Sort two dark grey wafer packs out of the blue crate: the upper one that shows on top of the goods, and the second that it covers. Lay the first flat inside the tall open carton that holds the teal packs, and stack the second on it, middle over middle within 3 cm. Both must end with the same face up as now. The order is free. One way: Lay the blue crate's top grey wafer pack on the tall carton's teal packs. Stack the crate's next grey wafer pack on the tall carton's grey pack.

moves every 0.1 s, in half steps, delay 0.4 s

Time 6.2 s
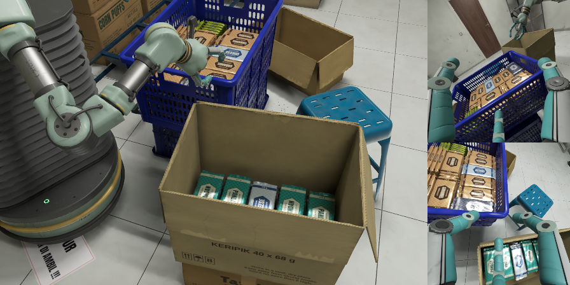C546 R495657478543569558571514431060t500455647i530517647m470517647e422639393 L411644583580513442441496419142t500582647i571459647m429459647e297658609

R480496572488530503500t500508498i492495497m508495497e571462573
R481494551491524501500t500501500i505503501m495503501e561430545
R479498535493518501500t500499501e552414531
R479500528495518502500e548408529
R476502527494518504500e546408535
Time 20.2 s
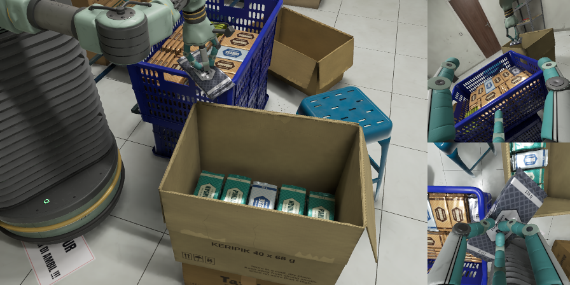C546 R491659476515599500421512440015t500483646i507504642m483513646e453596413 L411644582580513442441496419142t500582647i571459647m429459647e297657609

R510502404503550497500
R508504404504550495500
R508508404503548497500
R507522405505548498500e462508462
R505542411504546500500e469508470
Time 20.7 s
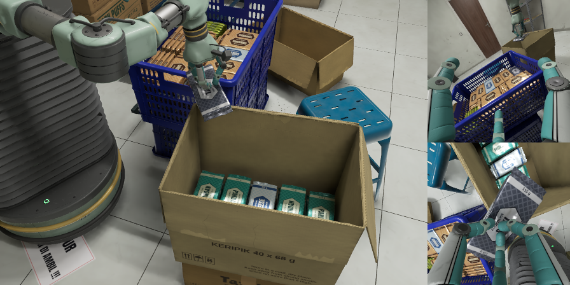C546 R494660457517599499406516470014t500483646i507504642m484514646e444596400 L411644582580513442441496419142t500582647i571459647m429459647e297657609

R499578430505538504500e483512484
R493608454503526508500
R489632476502514512500
R486644492501506513500
R485648500503502514500
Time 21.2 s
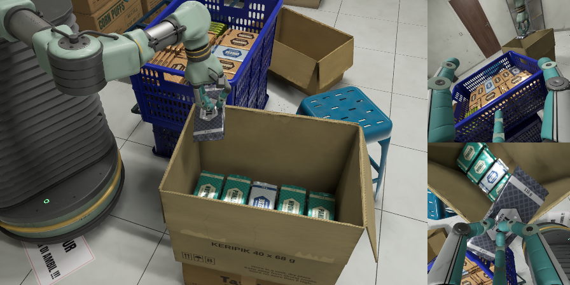C546 R496664438518598496402518504014t500483646i507504642m484513646e436597391 L411644582580513442441496419142t500582647i571459647m429459647e297658609

R486648503503500514500e550534556
R486646503503500512500e552538563
R486644503502500512500
R487640501502500510500
R487636501501500507500
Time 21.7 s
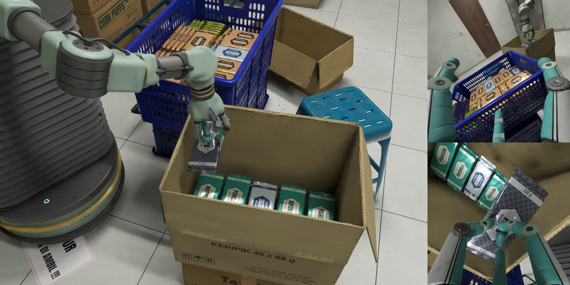C546 R494689432509599496402510516014t500483646i507504642m484513646e439600394 L411644583580513442441496419142t500582647i571459647m429459647e297658609

R488632502502500505500
R488626502500500504500
R490610502
R493590501
R495564502
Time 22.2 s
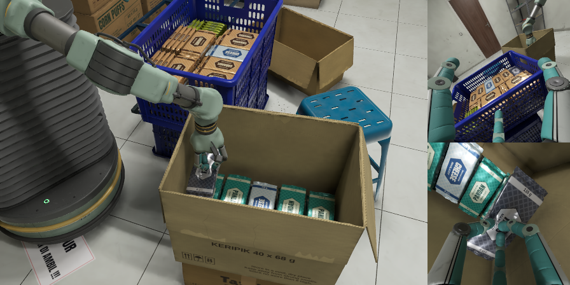C546 R491719433500600497401501516014t500483646i507504642m484513646e449610407 L411644582580513442441496419142t500582647i571459647m429459647e297658609

R496544500
R497524501
hold
R498500499502500501500
hold
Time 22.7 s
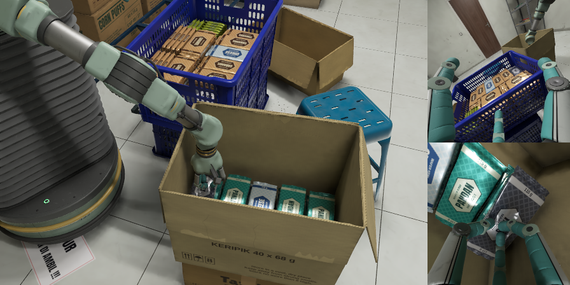C546 R490741433498600498401498516014t500483646i507504642m484513646e451626419 L411644582580513442441496419142t500582647i571459647m429459647e297658609

hold
R500494500
hold
hold
hold
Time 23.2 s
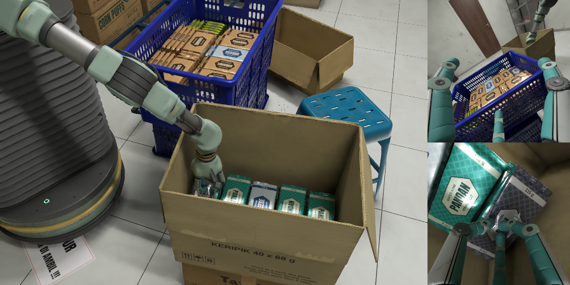C546 R489745433498600498401498516014t500483646i507504642m484513646e451629421 L411644582580513442441496419142t500582647i571459647m429459647e297658609

Rt500505497i501501500m505493497
Rt500498499i508505502m499497499
Rt500488500i518510504m491501500
Rt500485501i520512504m487503501
Rt500487500i515509502m489504500
